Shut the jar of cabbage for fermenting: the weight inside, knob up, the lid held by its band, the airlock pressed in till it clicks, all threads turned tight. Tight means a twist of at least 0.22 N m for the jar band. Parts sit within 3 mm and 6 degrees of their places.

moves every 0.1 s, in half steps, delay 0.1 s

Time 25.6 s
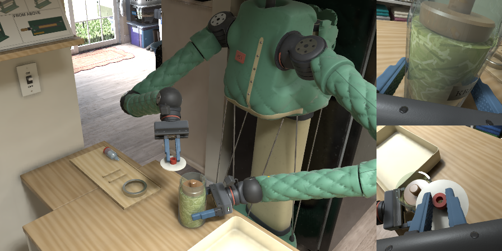C529 R494668493508563423401500490021e443686644 L505706484403519483483500598091e661636452

R578506441500494500500
R548524467
R523530489
R504520502
R500506504
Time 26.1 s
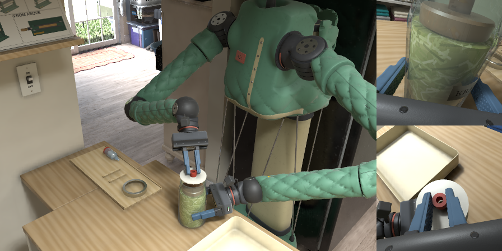C529 R508673483511563423401500486021e449687629 L505706484403519483483500598091e661636452

hold
hold
R501504503
R499512502
R499512502
R501506503
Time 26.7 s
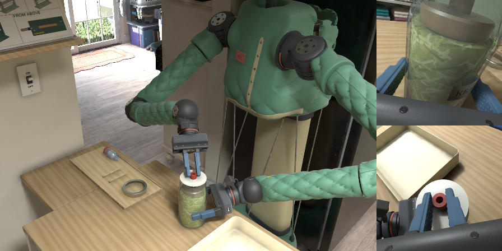C529 R508675483511563423401500486021e450688629 L505706484403519483483500598091e661636452

R501502503
hold
R501500503
hold
R501496503500500500500
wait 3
R501498503500500500515
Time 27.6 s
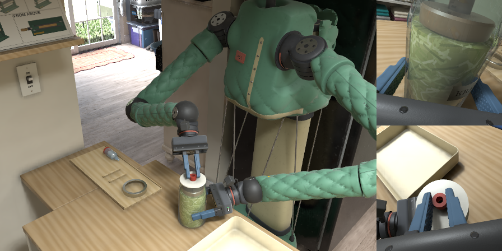C529 R508676483511563423401500486021e450689630 L505706484403519483483500598091e661636452

hold
hold
hold
R500494504
R500480504
R497466505499498502519
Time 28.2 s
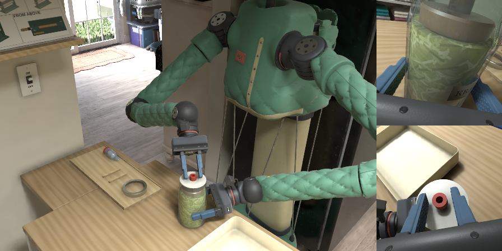C529 R508676483511563423401500486036e450688630 L505706484403519483483500598091e661636452

R475464521503488508500
R447478544508474515518
R422504563519452526500
R413528572527432537518
R406540578531420543500e429396544
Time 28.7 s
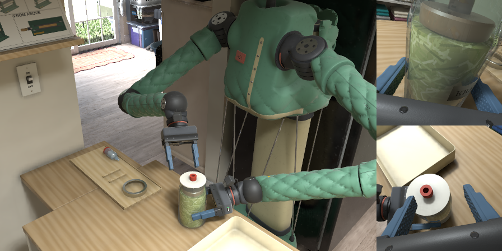C529 R499671490517569430406491468073e439677636 L505706484403519483483500598091e661636452

R405544581533414544513e445408532
R403546581533414544500
R401544580533414544500
R402552578534414546500
R406560573533418544500
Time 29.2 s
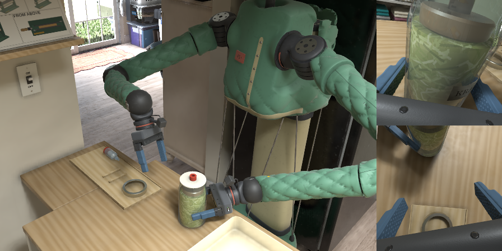C529 R474683509523592469459480411105e425653646 L505706484403519483483500598091e661636452

R424576559530426540500
R440590547526436534500
R468582527516458523500
R484558515508480512500
R497530507
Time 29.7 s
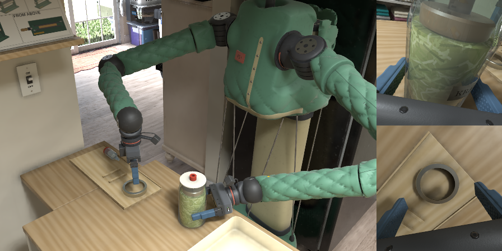C529 R456702522502600499520498402105e422644645 L505706484403519483483500598091e661636452

R500510504
hold
hold
hold
R501520503
R501540503
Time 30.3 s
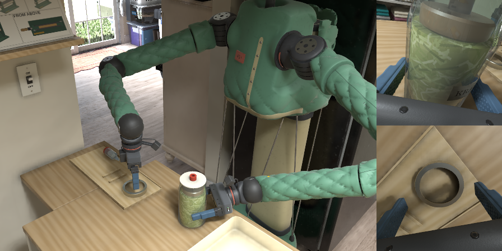C529 R456707522500600500523500403105e422645645 L505706484403519483483500598091e661636452

R501554503
R499546502
R501528503
R501512503502500501465
hold
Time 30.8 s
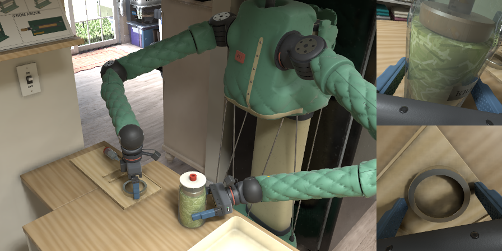C529 R456718522500600500523500403105e424650645 L505706484403519483483500598091e661636452

hold
hold
R500494504
R501478503
R502454501498498499500
